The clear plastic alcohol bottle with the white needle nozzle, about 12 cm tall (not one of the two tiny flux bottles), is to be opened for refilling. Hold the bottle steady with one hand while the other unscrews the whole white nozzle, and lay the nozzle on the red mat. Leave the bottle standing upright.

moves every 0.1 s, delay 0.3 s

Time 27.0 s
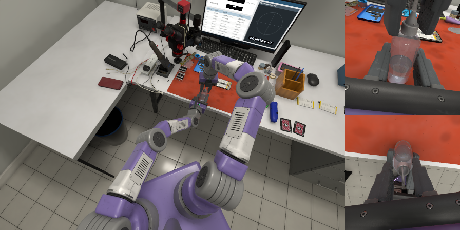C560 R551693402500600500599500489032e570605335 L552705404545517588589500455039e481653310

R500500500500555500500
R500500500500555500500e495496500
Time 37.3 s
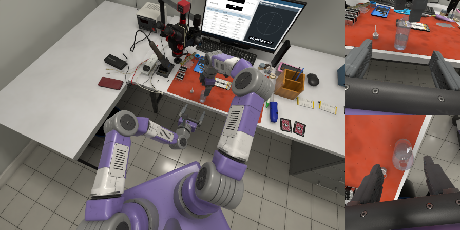C560 R551693402500600500507500400066e565600336 L534694371545517588589500455094e455631317

R500511500500500500496
R500505500
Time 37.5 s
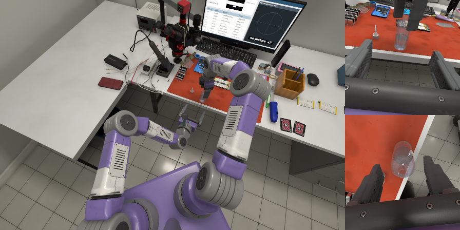C560 R551698402500600500507500400062e565603337 L534694371545517588589500455094e455631317

hold
R500500500500500500496
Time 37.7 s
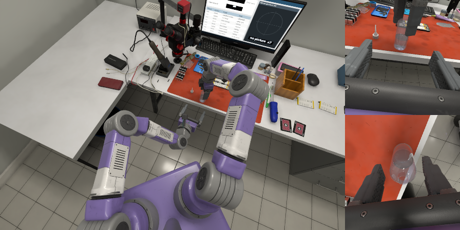C560 R551701402500600500507500400058e565606338 L534694371545517588589500455094e455631317

hold
R500500500500500500496
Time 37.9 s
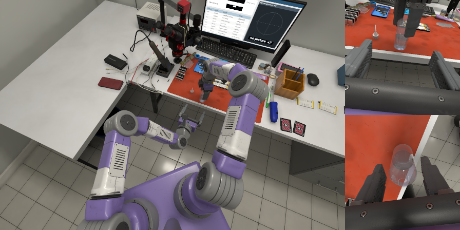C560 R551702402500600500507500400058e565606338 L534694371545517588589500455094e455631317

hold
R500500500500500500496
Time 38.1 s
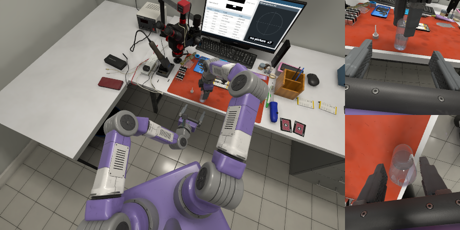C560 R551702402500600500507500400054e565606338 L534694371545517588589500455094e455631317

hold
R500500500500500500496
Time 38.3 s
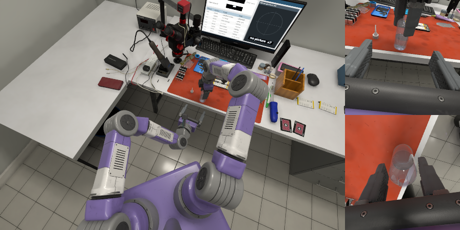C560 R551702402500600500507500400050e565606338 L534694371545517588589500455094e455631317

hold
R500500500500500500496
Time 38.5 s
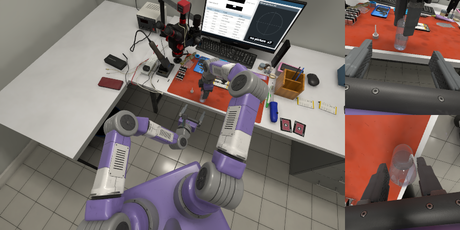C560 R551702402500600500507500400046e565606338 L534694371545517588589500455094e455631317

hold
R500500500500500500496
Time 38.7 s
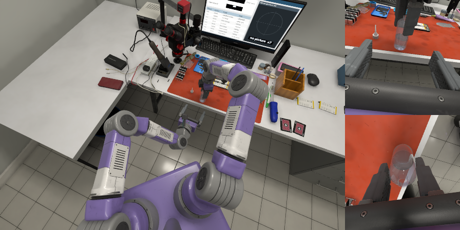C560 R551702402500600500507500400042e565606338 L534694371545517588589500455094e455631317

hold
hold
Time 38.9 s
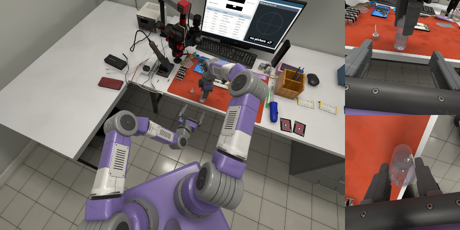C560 R551702402500600500507500400040e565606338 L534694371545517588589500455094e455631317

hold
R503492500
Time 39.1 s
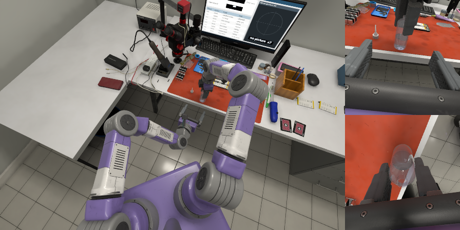C560 R551702402500600500507500400040e565606338 L534694371545517588589500455094e455631317

R508485499
R520484498
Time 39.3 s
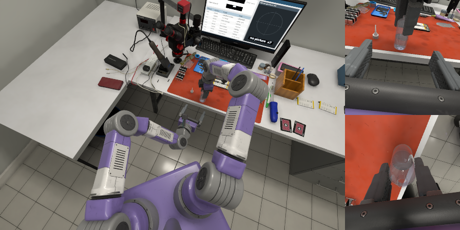C560 R551702402500600500507500400039e565606338 L534694371545517588589500455094e455631317

R532488497
R540493497
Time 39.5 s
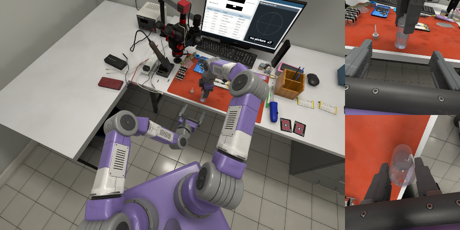C560 R552700402500600500507500400039e565606338 L534694371545517588589500455094e455631317

R543498496
R544500496
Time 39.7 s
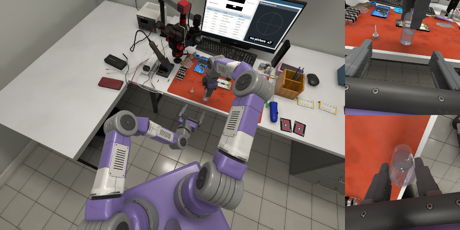C560 R557697401500600500507500400039e567604336 L534694371545517588589500454094e456631317

R543500496
R543500496
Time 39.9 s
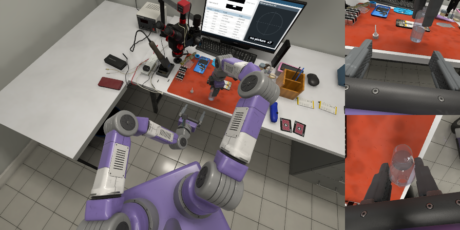C560 R566696400500600500507500400039e571603334 L534694371545517588589500454094e455631317

R544500496
R544500496
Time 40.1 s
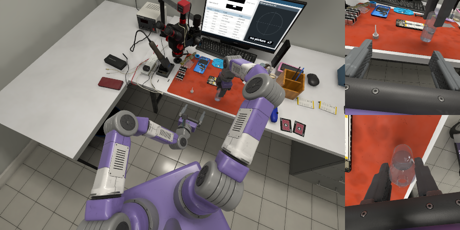C560 R576696399500600500507500400039e574604332 L534694371545517588589500454094e455631317

R543500496
R543500496
